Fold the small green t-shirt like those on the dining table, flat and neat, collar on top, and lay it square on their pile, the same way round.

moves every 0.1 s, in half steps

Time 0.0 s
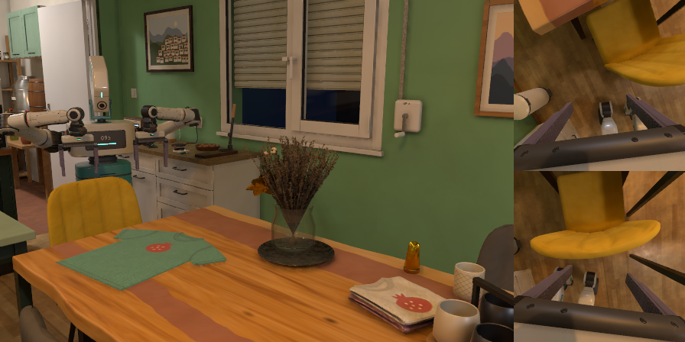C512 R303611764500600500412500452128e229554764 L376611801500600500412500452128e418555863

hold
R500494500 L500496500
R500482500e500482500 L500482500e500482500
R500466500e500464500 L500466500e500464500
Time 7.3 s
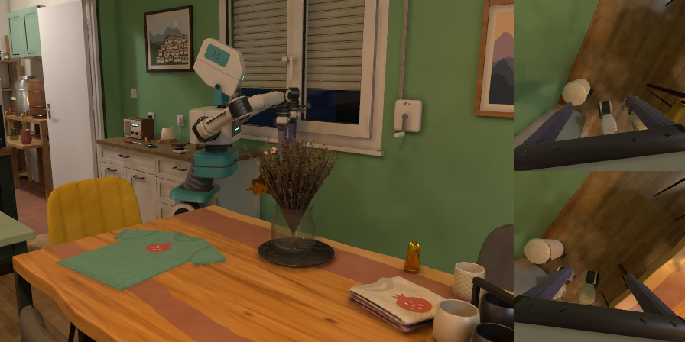C512 R533591781500600500480500402128e484534724 L551591860500600500480500402128e531535932

B509500500
hold
hold
B500500500
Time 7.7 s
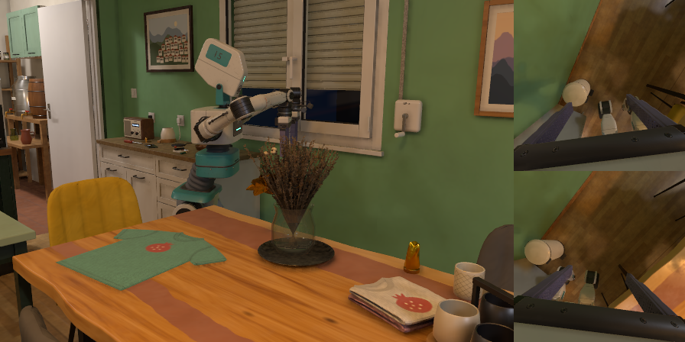C512 R534591780500600500480500402128e486534724 L552591860500600500480500402128e533535931

B506500495
B516500483
B528499470
L503502497 B539498458
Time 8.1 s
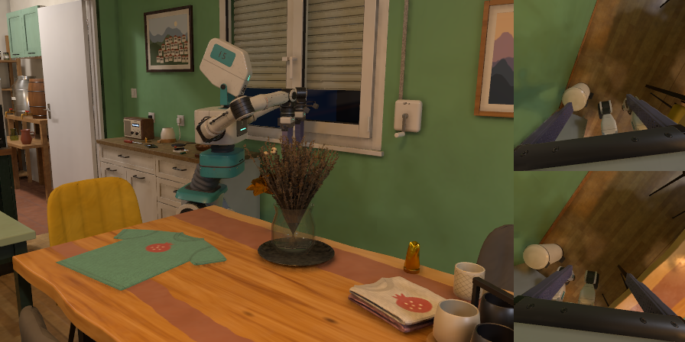C512 R538591773500600500474500404128e487534720 L562591851500600500474500403128e543535926

R501502497 B548498447
B555497439
R499500498 L501500497 B560497434
B562496432
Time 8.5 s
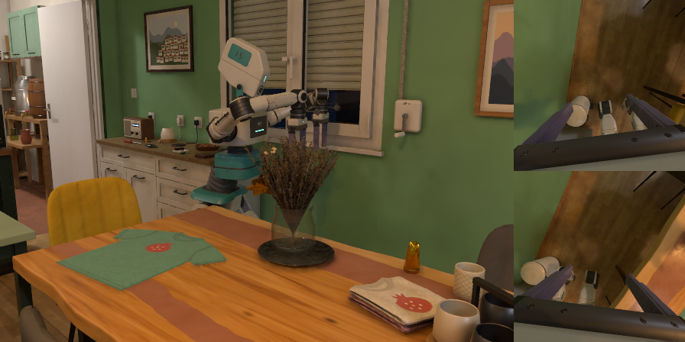C512 R546591752500600500458500409128e486534707 L582591825500600500458500409128e580535899

B562496432
B559496435
B553497441
L498500501 B545498450
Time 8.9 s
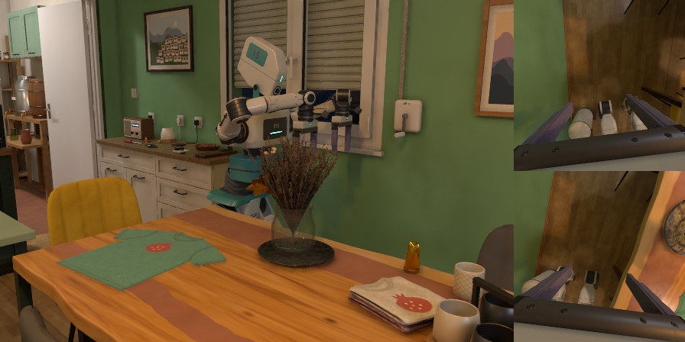C512 R551591722500600500439500421128e483534694 L603591785500600500439500421128e613535862

B536498460
B525499472
R501500502 L499498503 B513500485
L500498506 B503500494
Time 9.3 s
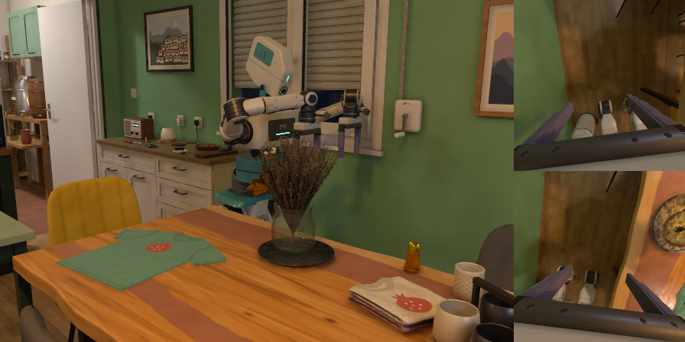C512 R551591712500600500433500426128e481534688 L607591771500600500433500425128e626535843

B499500494
B499500487
B500500479
L499500498 B500500472
